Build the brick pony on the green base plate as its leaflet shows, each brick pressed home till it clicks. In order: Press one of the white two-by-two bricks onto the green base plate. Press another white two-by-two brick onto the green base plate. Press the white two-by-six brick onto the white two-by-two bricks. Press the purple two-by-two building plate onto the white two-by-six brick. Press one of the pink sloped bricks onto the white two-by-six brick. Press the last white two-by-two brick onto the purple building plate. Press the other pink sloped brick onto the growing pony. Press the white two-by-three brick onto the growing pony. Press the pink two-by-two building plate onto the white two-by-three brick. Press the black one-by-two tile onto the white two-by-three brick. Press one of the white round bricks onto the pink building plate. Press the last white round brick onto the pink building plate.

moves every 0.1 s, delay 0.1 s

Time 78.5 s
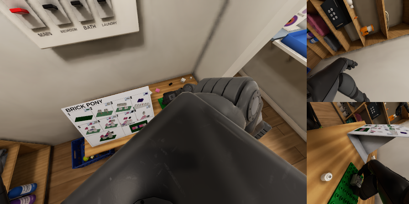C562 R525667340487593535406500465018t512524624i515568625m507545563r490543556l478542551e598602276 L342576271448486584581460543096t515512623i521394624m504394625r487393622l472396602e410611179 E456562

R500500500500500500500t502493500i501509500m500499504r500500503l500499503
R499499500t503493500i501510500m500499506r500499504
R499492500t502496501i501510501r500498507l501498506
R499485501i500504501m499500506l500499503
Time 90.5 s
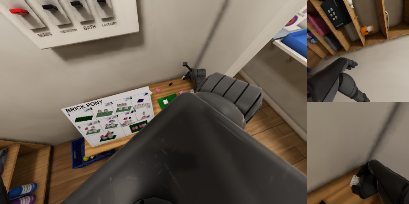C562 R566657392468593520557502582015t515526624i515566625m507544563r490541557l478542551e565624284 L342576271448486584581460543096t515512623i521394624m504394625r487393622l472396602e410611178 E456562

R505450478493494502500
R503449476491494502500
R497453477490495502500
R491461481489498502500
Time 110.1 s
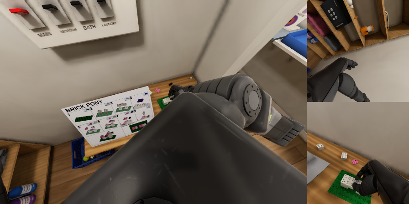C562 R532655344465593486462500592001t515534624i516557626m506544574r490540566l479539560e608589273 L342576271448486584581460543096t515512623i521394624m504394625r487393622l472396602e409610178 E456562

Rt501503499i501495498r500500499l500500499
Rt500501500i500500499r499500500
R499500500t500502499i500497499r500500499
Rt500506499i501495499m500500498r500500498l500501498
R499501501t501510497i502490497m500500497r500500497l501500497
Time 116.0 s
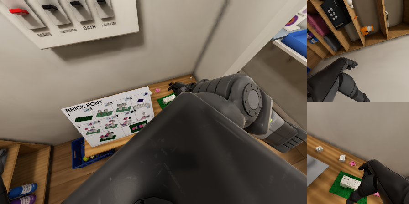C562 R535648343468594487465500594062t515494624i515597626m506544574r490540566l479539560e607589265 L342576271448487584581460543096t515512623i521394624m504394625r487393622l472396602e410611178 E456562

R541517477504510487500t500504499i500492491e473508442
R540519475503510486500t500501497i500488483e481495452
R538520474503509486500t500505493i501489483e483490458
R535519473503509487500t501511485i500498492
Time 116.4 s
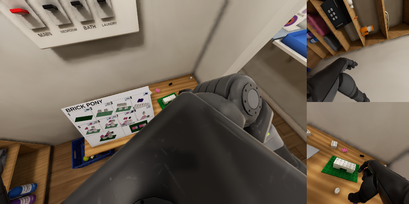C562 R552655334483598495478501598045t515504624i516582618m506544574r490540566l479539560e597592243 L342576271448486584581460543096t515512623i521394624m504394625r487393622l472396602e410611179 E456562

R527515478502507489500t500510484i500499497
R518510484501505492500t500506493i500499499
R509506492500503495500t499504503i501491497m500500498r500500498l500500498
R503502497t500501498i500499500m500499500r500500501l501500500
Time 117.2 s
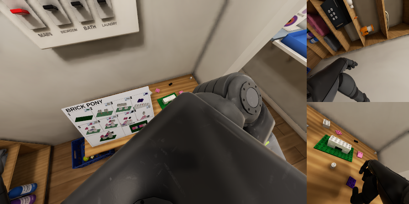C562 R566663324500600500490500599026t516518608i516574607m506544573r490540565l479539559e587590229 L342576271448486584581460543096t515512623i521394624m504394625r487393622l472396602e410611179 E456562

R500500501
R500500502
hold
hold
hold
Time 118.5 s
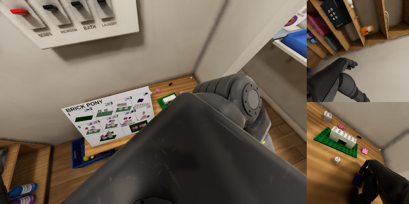C562 R566674324500600500490500599029t516517607i516577607m506544574r490540566l479539560e584595230 L342576271448486584581460543096t515512623i521394624m504394625r487393622l472396602e410611179 E456562

hold
R500501501t500503500i500497500
Rt501505500i500495500
hold
Rt501504500i501495501
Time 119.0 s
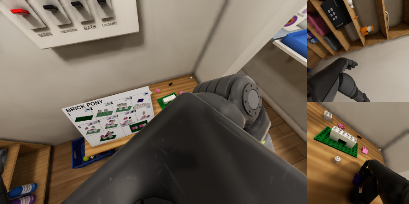C562 R566674324500600501490499599024t516520606i516574607m506544574r490540566l479539560e584595231 L342576271448486584581460543096t515512623i521394624m504394625r487393622l472396602e410611179 E456562

Ri500496501
Ri500496501
Rt499496500i500495500
Ri500495500
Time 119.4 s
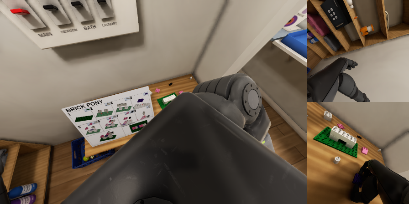C562 R566674324500600501490499599019t517523606i517570608m506544574r490540566l479539560e584595231 L342576271448486584581460543096t515512623i521394624m504394625r487393622l472396602e410611179 E456562

Ri501495500
Ri500495500
hold
Ri500500501
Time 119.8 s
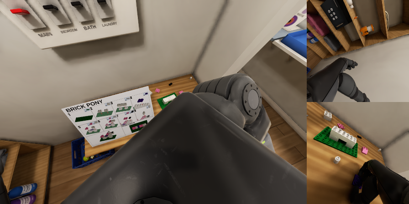C562 R566674324500600501490499599020t516519606i518564607m506544574r490540566l479539560e584595230 L342576271448486584581460543096t515512623i521394624m504394625r487393622l472396602e410611179 E456562

Rt500504499i500498499m500500499r500500499l500500499
Rt501508499i501495498m500500497r500500497l501500497
Rt501510498i501492496
Rm500500497r500500497
Rm500500497r500500497l501501497
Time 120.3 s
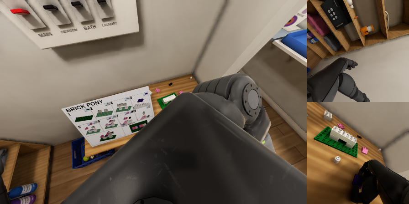C562 R566674324500600500490500599017t516522606i518564608m506544572r490540564l479539558e584595231 L342576271448486584581460543096t515512623i521394624m504394625r487393622l472396602e410611179 E456562

Rt500506498m500500497
Rm500500497r500500497
Rt500505497m500500497r500500497l500500498
hold
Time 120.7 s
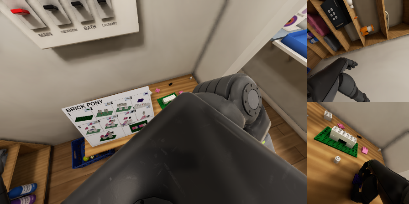C562 R566674324500600500489500599016t517524607i517566608m506544568r490540560l479540554e585595231 L342576271448486584581460543096t515512623i521394624m504394625r487393622l472396602e410611179 E456562

Rm500500497r500501497l500500498
R499500502
R499492502
R499484502m500501498r499501499l500501499
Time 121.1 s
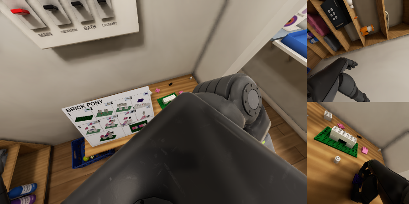C562 R566674324500600500489500599016t517524607i517566608m506544565r491540558l479540552e585595231 L342576271448486584581460543096t515512623i521394624m504394625r487393622l472396602e410611179 E456562

R495480504500499500500
R488480508500498500500
R477478515500496500500t498505497r500502499l500501499
R466475521500494500500
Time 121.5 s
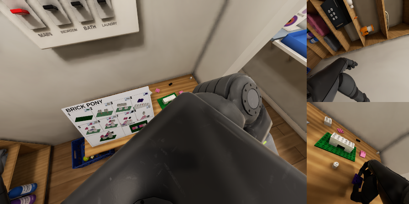C562 R564668325500600500489500599017t518524607i517566608m506545563r490541556l479541551e586594230 L342576271448486584581460543096t515512623i521394624m504394625r487393622l472396602e410611179 E456562

R460475524500492500500
R456478526500491500500
R455487526500489501500e512518545
R456496525500487500500e513516550
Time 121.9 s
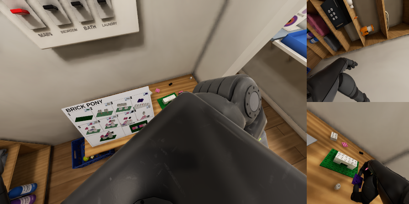C562 R548657335500600501478499597017t517524608i517566608m506545563r490543556l478542551e585602240 L342576271448486584581460543096t515512623i521394624m504394625r487393622l472396602e410611179 E456562

R464502520499489500500
R474503514499492500500
R486502508
R495500503
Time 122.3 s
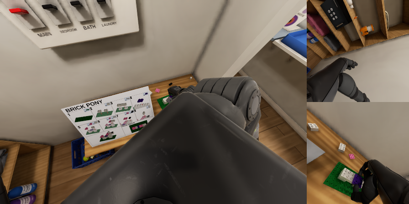C562 R533657343500600500463500593017t517524608i517566608m506545563r490543556l478542551e588608257 L342576271448487584581460543096t515512623i521394624m504394625r487393622l472396602e410611178 E456562

hold
hold
R499504504499498503500
R499508507497497505500
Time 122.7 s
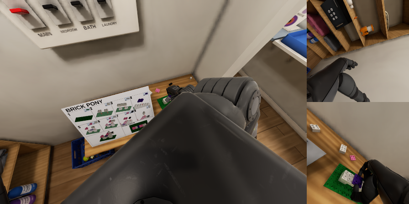C562 R532657344500600500462500592017t517524608i517566608m506545563r490543556l478542551e588609259 L342576271448486584581460543096t515512623i521394624m504394625r487393622l472396602e410611178 E456562

R500509506497498504500
R500508504
R499506501
R499504500
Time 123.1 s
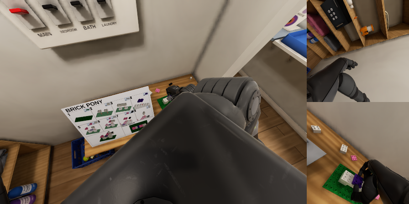C562 R531660345495600497459501591017t517524608i517566608m506545563r490543556l478542551e590608262 L342576271448486584581460543096t515512623i521394624m504394625r487393622l472396602e410610178 E456562

R499503500
R499504501
R500504501
R500505501
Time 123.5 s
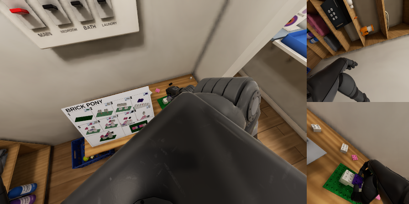C562 R531662345495600497459500591017t517524607i517566608m506545563r490543556l478542551e589608262 L342576271448486584581460543096t515512623i521394624m504394625r487393622l472396602e410611179 E456562

R500507500499500500500
R500508500
hold
Rt498504497i502489496
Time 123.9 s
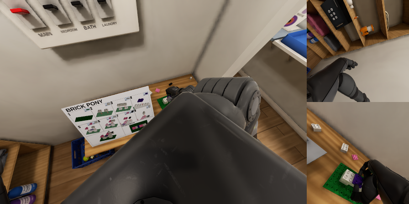C562 R531663346495600497459500591017t517524607i517566608m506545563r490543556l478542551e589609262 L342576271448486584581460543096t515512623i521394624m504394625r487393622l472396602e410611179 E456562

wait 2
Rt499502499i501495498
R500503501t500500501i500500501
R500502501t500499500i500501500
R500501501t500498500i499502500
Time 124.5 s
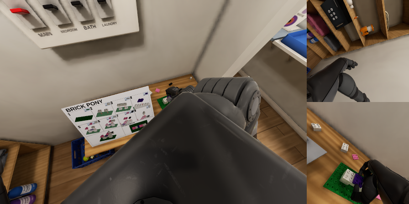C562 R531663346495600497459501591016t516524607i518566607m506545563r490543556l478542551e589609262 L342576271448486584581460543096t515512623i521394624m504394625r487393622l472396602e410611179 E456562

R499500500t500497500i500503500
R499499500t500496500i500503500
Rt499493500i499508500m500499504r500498504l500499503
R500498501t499496500m500499506r500499504
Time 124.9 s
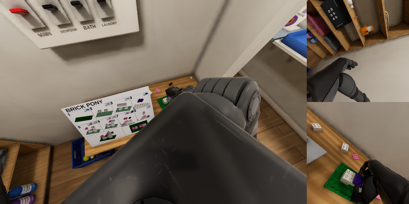C562 R531663345495600497459501591021t516521607i517569608m506545563r490543556l478542551e589609262 L342576271448486584581460543096t515512623i521394624m504394625r487393622l472396602e410610178 E456562

R500494501t500499500m500500507r500498507l501498506
R499489500m500500506l500499503
R499488500m500500505r500500504
R500490499m500499504r500500502l500500502
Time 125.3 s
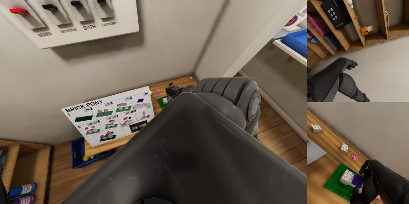C562 R531662345495600497459501591028t516517607i516576608m506544569r490541561l478540555e590608262 L342576271448486584581460543096t515512623i521394624m504394625r487393622l472396602e410610178 E456562

Rr500500502
Rm500500501
Rr500500502l500500502
Rt501506500i501494500r500499501l501499502
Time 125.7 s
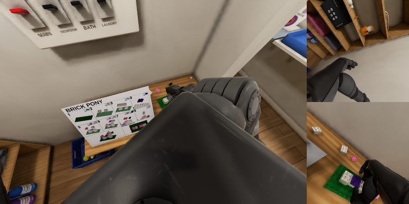C562 R531659345495600497459501591027t516518607i516576608m506543574r490541565l478540558e590607262 L342576271448486584581460543096t515512623i521394624m504394625r487393622l472396602e410610178 E456562

Rt501511500i501489500
Rt501511500i501488500
Ri501490500
Rt500504500i500495500
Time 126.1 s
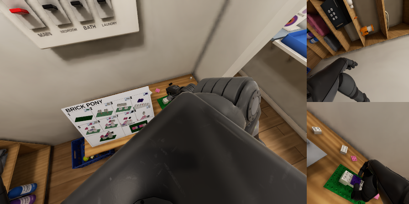C562 R531659345495600497459501591012t517528607i517565608m506543574r490540566l479539560e590608262 L342576271448486584581460543096t515512623i521394624m504394625r487393622l472396602e410610178 E456562

Rt500504500i500497500
Rt499495499i500498499
Rt500499498i501494498m500500498r500501498l500501498
Rt500501500i500499500m500500501r500501500l500501500
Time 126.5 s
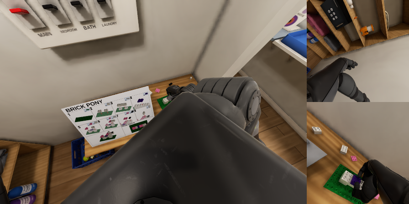C562 R531659345495600497459501591008t517529606i518561608m506543574r490540566l479539560e590608262 L342576271448486584581460543096t515512623i521394624m504394625r487393622l472396602e410610178 E456562

Rt501503500m500500501r500500501
Rt500504501l500500501
Rt500501499i500498499m500500499r500500499
Rt500501500i500501500m500501500r499500500
Rt500501500i500501500m500500501
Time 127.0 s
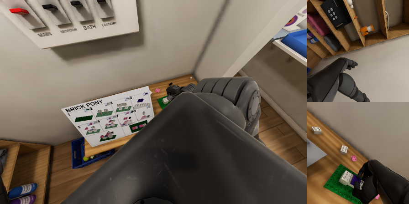C562 R531659345495600497459501591004t517533606i518560607m506543574r490540566l479539559e590607262 L342576271448486584581460543096t515512623i521394624m504394625r487393622l472396602e410610178 E456562

Rm500500501r500500501
R500501501
hold
R499501501
hold
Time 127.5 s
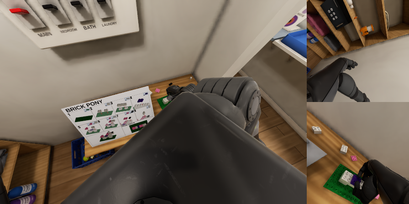C562 R531659345495600497459501591004t517533606i518561608m506543575r490540566l479539559e590608262 L342576271448486584581460543096t515512623i521394624m504394625r487393622l472396602e410610178 E456562

R499500500
R499501500
R500503500
R500504501
R499504501
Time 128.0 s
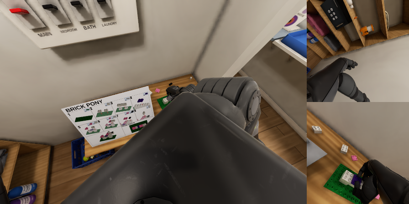C562 R531660345495600497459501591004t517533606i518561608m506543575r490540566l479539559e590608262 L342576271448486584581460543096t515512623i521394624m504394625r487393622l472396602e410610178 E456562

R499504501
R500505500i500500501
R500507499
R500508499
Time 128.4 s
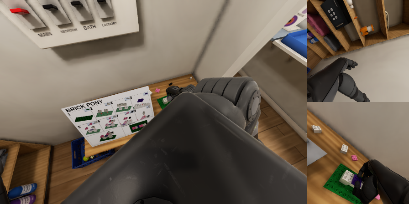C562 R531661345494600497459500591003t517534606i518560607m506543574r490540566l479539559e590608262 L342576271448486584581460543096t515512623i521394624m504394625r487393622l472396602e410611179 E456562

R500510499t500499501i499501502
R501511499i499501503
R501512498t501501501i500501502r500500499
Rt501503500i500498501m500500497r500500497l500500498
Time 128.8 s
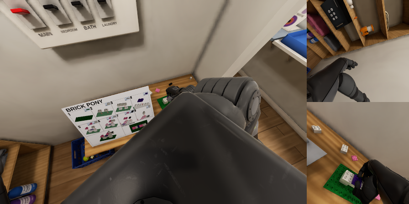C562 R531661346494600498459499591003t517534605i518560606m506543574r490540566l479539559e590608262 L342576271448486584581460543096t515512623i521394624m504394625r487393622l472396602e410611179 E456562

Rl501500497
Rt501503500i500497501m500500497r500500497
Rm500500497r500500497l501501498
R501510498m500500497r500500497l501500498
R501508498m500500497r500500497l500500498
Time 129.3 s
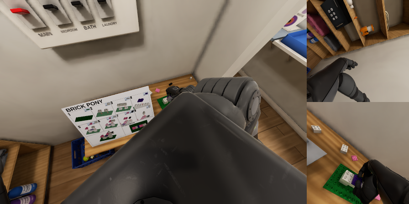C562 R531661346494600498459499591000t517536603i519559604m506543571r490540563l479540556e590608262 L342576271448486584581460543096t515512623i521394624m504394625r487393622l472396602e410611179 E456562

R501506498
R500503499i500500502m500500497r500500497l500500498
R500501499t501499502m500500498r500500499
R500499499t500497502i499503502m500500502r500500502l500500502
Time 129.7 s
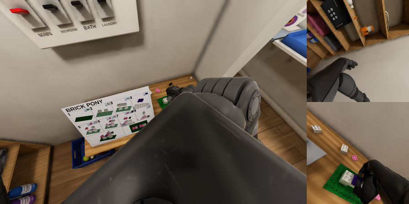C562 R531661346494600497459500591000t517537603i519558605m506543568r490540560l479540555e590608262 L342576271448486584581460543096t515512623i521394624m504394625r487393622l472396602e410611179 E456562

R499497500t500494503i499505502m500500506r499501505l500499502
R499494500t500493503i499505502m500500506l500499505
R501491501t500493501i499506501m500500502r500500504
R504489501500502500500t499490500i499509501m500500502r500500502l500501503
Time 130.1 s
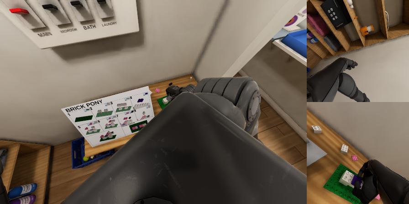C562 R531660345495600497459501591005t518532607i518562607m506543571r490540563l478539556e590608262 L342576271448486584581460543096t515512623i521394624m504394625r487393622l472396602e410610178 E456562

R513490500500508500500t498487501i498513500m500500502r500500502l501500502
R528494499500518499500t498489500
R541498497500525498500e492497469
R550500497500530498500i500502500e500489473
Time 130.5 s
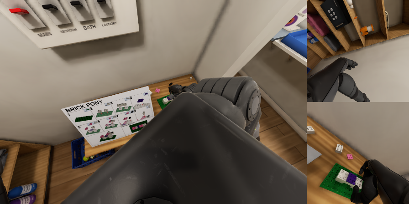C562 R537656345494600497471501596025t516519607i516575608m506543574r490540566l479539560e589607257 L342576271448486584581460543096t515512623i521394624m504394625r487393622l472396602e410610178 E456562

R553501497501532498500e501489477
R552502497500532497500e490498478
R553503496500532497500
R553503495500531498500
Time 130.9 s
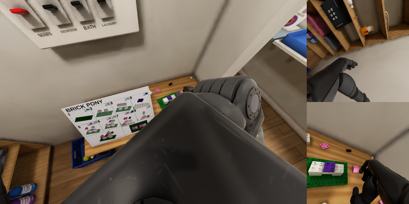C562 R558657343497600500515501599028t516517607i516577608m506543574r490540566l479539560e587604247 L342576271448486584581460543096t515512623i521394624m504394625r487393622l472396602e409611178 E456562

R553505494499531499500
R553504494499531499500
R553505494499530498500
R552505494499530498500
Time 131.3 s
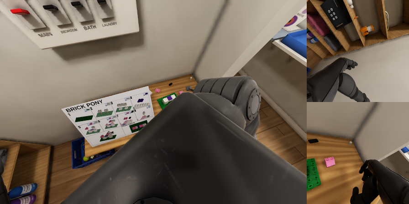C562 R581658340498600500557501582028t516517607i516577608m506543574r490540566l479539560e579608242 L342576271448486584581460543096t515512623i521394624m504394625r487393622l472396602e410611179 E456562

R546504495499526498500e494509509
R535503496499520499500
R521502498500512499500
R509500500500506499500
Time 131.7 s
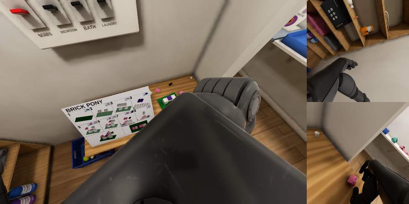C562 R601660337499600500583501556028t516517607i516577608m506543574r490540566l479539560e576612245 L342576271448486584581460543096t515512623i521394624m504394625r487393622l472396602e410611178 E456562

hold
hold
hold
R499509502500499500500
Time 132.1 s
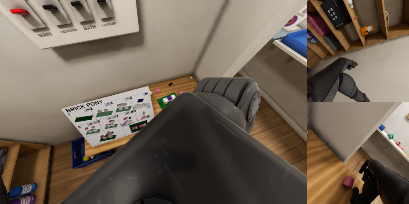C562 R603660337500600500586500551028t516517607i516577608m506543574r490540566l479539560e575612246 L342576271448486584581460543096t515512623i521394624m504394625r487393622l472396602e410611179 E456562

R498518502
R498521501500499500500
R499518501500499500500
R499516500
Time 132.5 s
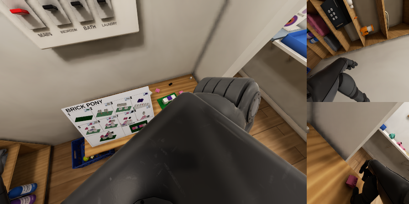C562 R603665338500600500585500552028t516517607i516577608m506543574r490540566l479539560e573614246 L342576271448486584581460543096t515512623i521394624m504394625r487393622l472396602e410611179 E456562

R499513500t501503500i500497500
Rt501505500i500495500
R500502501
Rt501504500i501495500
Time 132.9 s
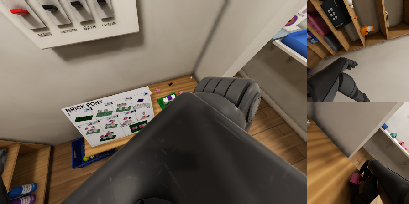C562 R603672338500600500585500553025t516519607i516574608m506543574r490540566l479539560e572615246 L342576271448486584581460543096t515512623i521394624m504394625r487393622l472396602e410611178 E456562

Rt500502500i500495500
Ri501495500
Rt499496500i500495500
Rt500498500i500499500
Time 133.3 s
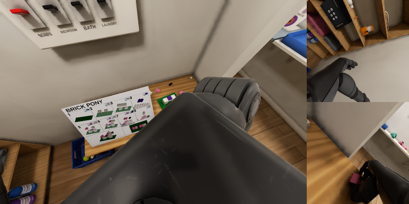C562 R603672338500600500585500553018t517523607i517568608m506543574r490540566l479539560e572615247 L342576271448486584581460543096t515512623i521394624m504394625r487393622l472396602e410611179 E456562

Rt501505498i501496498m500500499r500500499l500500499
Rt501512497i501492496m500500497r500500497l500500497
Rt501515495i502488494l501500497
Rt501513496m500500497r500500497
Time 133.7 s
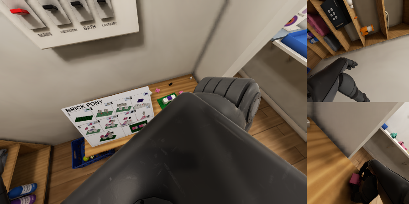C562 R603672338500600500585500553016t517523606i517566607m506543573r490540565l479539559e572615247 L342576271448486584581460543096t515512623i521394624m504394625r487393622l472396602e410611179 E456562

Ri503487494m500500497r500500497l501501497
Rt501513495m500500497
Rm500500497r500500497
Rm500500497r500501497l500500498
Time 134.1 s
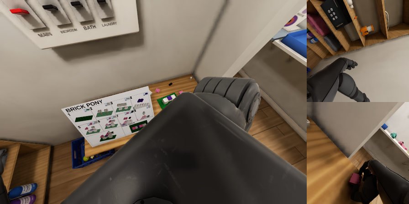C562 R603672338500600500585500553016t517524607i518566608m507543569r490540562l479539556e572615247 L342576271448486584581460543096t515512623i521394624m504394625r487393622l472396602e410611179 E456562

hold
Ri501486493m500500497r500501497l500500498
R499498500
R499490500
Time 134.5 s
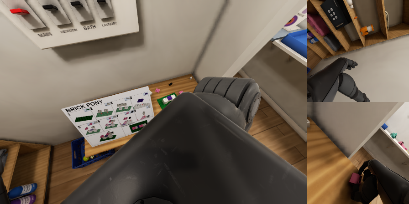C562 R603672338500600500585500553015t518525607i519567608m507543566r490541558l479540553e572615247 L342576271448486584581460543096t515512623i521394624m504394625r487393622l472396602e410611179 E456562

R499483501i502486494m500501498r500501499l500501499e508495497
R494481502500497500500e515490496
R485483503500493500500e519487495
R471484506501487500500r499501499l500501499e515488494
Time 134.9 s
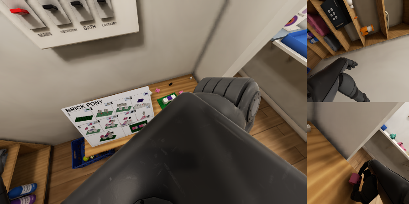C562 R602666338500600500584500554016t518525607i518567608m507544563r490542557l478541552e575613246 L342576271448486584581460543096t515512623i521394624m504394625r487393622l472396602e410611179 E456562

R458485509501481500500e512490495
R450485512501477500500e520486501
R449486513501476501500e523486507
R450486514500475501500e520490513
